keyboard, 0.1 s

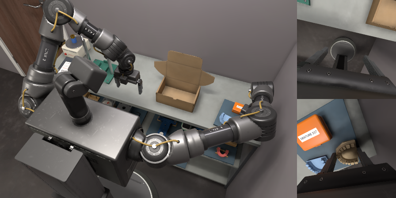R 471 1090 634, 0 100 0, 78 0 -62, 63. L -129 902 746, 0 100 0, 92 0 -40, 110. Base. Camera 1123, -3 80 60, 100 4 0

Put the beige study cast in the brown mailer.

R> a10 r12 w5 q3 x13
